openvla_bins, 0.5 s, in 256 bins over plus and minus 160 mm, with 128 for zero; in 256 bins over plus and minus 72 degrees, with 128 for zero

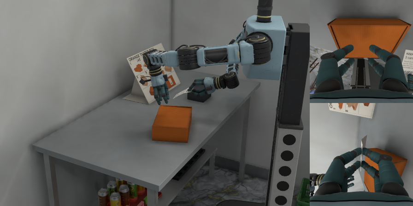R 193 -71 2126, -89 20 40, 35 87 34, 0, tips 18 -4 131, 19 7 130, -19 4 131, -19 -7 131. L 42 -17 1981, 26 91 33, 16 -37 91, 34, tips 19 25 131, 19 -25 131, -19 -25 131, -19 25 131. Base. Camera 922, 0 -92 -38

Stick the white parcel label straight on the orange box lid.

84 160 46 127 120 114 0 128 128 128 128 128 128 128 128 128 128 128 128 128 128 128 128 128 128 80 128 128 128 128 128 128 128 128 128 128 128 128 128 128 128
